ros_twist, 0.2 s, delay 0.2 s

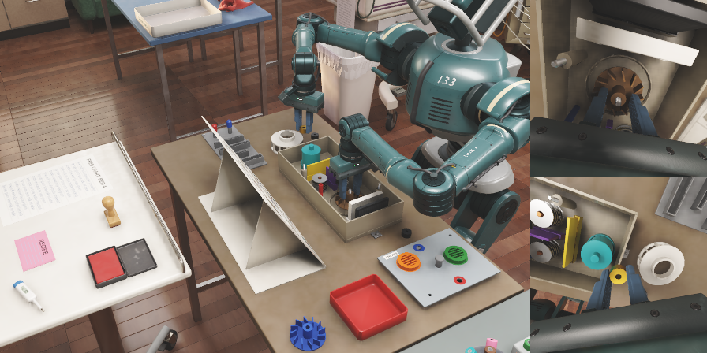R 355 -252 132, 1 0 -100, 52 -86 0, 23. L 354 2 57, 0 0 -100, 100 0 0, 34. Base. Camera 1068 1013 1008, -34 -74 -59, -90 44 -4

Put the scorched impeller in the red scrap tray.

right_twist: {linear: {x: 0.000, y: 0.000, z: 0.000}, angular: {x: 0.00, y: 0.00, z: 0.00}}
right_gripper: {position: 0.000}
left_twist: {linear: {x: 0.000, y: 0.000, z: 0.000}, angular: {x: 0.00, y: 0.00, z: 0.00}}
left_gripper: {position: 0.000}
cmd_vel: {linear: {x: 0.000, y: 0.000}, angular: {z: 0.00}}
